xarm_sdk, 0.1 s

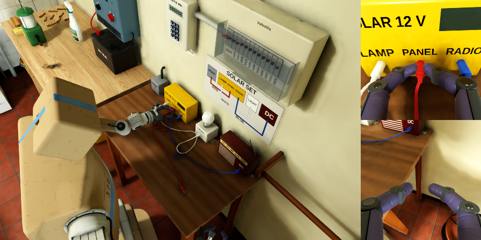R 418 -291 116, 69 50 -52, 57 -82 -2, 22, tips 0 -20 146, 0 19 146. L 516 409 38, 92 27 -28, 28 -96 0, 5, tips 0 10 145, 0 -11 145. Base. Camera 145 -583 1140, 26 61 -75, 92 -39 0
right.set_servo_cartesian([417.6, -291.1, 116.1, -177.9, -58.3, 33.2])
right.set_gripper_position(146)
right.move_thumb(0.0, -19.7, 146.2)
right.move_index(0.0, 18.6, 146.5)
left.set_servo_cartesian([516.3, 408.5, 38.2, 179.5, -73.7, 16.6])
left.set_gripper_position(34)
left.move_thumb(0.0, 10.4, 144.6)
left.move_index(0.0, -11.3, 145.5)
base.move(0.0, 0.0, 0.0)

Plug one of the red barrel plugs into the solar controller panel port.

right.set_servo_cartesian([419.5, -290.6, 115.4, -177.9, -58.2, 33.2])
right.move_thumb(0.0, -19.4, 146.4)
right.move_index(0.0, 18.9, 146.6)
left.set_servo_cartesian([515.9, 408.9, 37.7, 179.4, -73.9, 16.7])
left.set_gripper_position(8)
left.move_thumb(0.0, 11.4, 145.1)
